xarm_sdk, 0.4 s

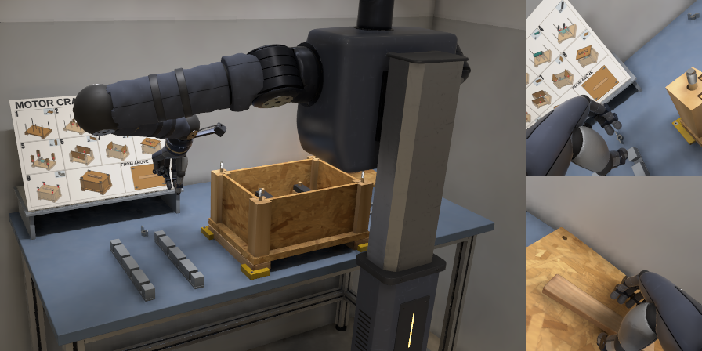R 688 -398 49, -1 0 -100, 100 -8 -1, 54, tips 15 12 124, 21 81 125, 4 82 125, -13 82 122, -28 84 109. L 441 282 161, 0 0 -100, -100 2 0, 27, tips 15 -26 125, 23 -68 125, 6 -68 126, -10 -40 66, -22 -39 60. Base. Camera -920 802 737, 81 -47 -35, -48 -87 4
right.set_servo_cartesian([688.2, -398.0, 49.3, -179.7, -0.2, 85.7])
right.set_gripper_position(479)
right.move_thumb(15.0, 12.3, 124.3)
right.move_index(20.8, 81.2, 125.3)
right.move_middle(4.1, 81.7, 125.1)
right.move_ring(-12.8, 81.6, 121.5)
right.move_little(-27.6, 84.1, 109.2)
left.set_servo_cartesian([440.7, 282.2, 161.3, 179.7, 0.2, -91.1])
left.set_gripper_position(242)
left.move_thumb(14.5, -25.7, 124.8)
left.move_index(23.3, -68.3, 125.3)
left.move_middle(5.8, -67.6, 125.7)
left.move_ring(-9.8, -40.2, 66.5)
left.move_little(-21.7, -39.4, 60.0)
base.move(0.0, 0.0, 0.0)

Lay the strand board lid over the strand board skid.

right.set_servo_cartesian([688.6, -398.1, 26.0, -179.9, -0.3, 85.4])
right.set_gripper_position(482)
right.move_thumb(15.2, 11.9, 124.3)
right.move_index(20.8, 81.1, 125.3)
right.move_middle(4.1, 81.6, 125.0)
right.move_ring(-12.8, 81.5, 121.5)
right.move_little(-27.5, 83.8, 108.8)
left.set_servo_cartesian([440.3, 281.9, 161.5, 179.7, 0.2, -91.1])
left.move_thumb(14.4, -25.8, 124.8)
left.move_ring(-9.9, -40.0, 66.2)
left.move_little(-21.5, -39.4, 60.1)
base.move(0.2, 0.0, 0.0)
